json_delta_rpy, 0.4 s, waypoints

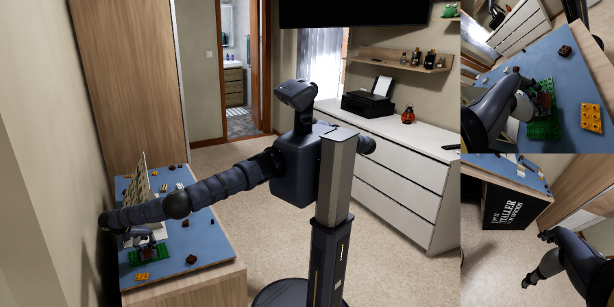R 387 -334 935, 0 0 -100, 86 50 0, 96, tips 15 -12 123, 21 106 124, 4 106 125, -13 107 122, -28 104 102. L 344 598 826, 0 -4 -100, 1 100 -4, 12, tips 9 -31 123, 28 -67 126, 5 -50 122, -10 -43 56, -22 -42 51. Base. Camera -677 967 1681, 71 -58 -40, -65 -76 -5

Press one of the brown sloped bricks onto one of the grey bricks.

{"right": {"position": {"x": 0.5, "y": 0.5, "z": 0.0}, "rotation": {"roll": -0.1, "pitch": 0.1, "yaw": 0.0}, "thumb": {"thumb_x": 0.0, "thumb_y": 0.1, "thumb_z": 0.0}, "index": {"index_x": 0.0, "index_y": -0.1, "index_z": 0.0}, "ring": {"ring_x": 0.0, "ring_y": -0.1, "ring_z": 0.0}}, "left": {"position": {"x": 0.2, "y": 0.7, "z": 6.5}, "rotation": {"roll": 0.1, "pitch": 0.0, "yaw": 0.0}, "grip": 0.00, "thumb": {"thumb_x": 4.0, "thumb_y": -28.5, "thumb_z": -10.7}, "index": {"index_x": -6.3, "index_y": 23.9, "index_z": -7.1}, "middle": {"middle_x": 0.0, "middle_y": 9.6, "middle_z": -3.6}, "ring": {"ring_x": -0.2, "ring_y": 0.6, "ring_z": 0.2}, "little": {"little_x": 0.5, "little_y": 0.0, "little_z": 0.3}}, "base": {"forward": 0.0, "left": 0.0, "turn_left": 0.1}}
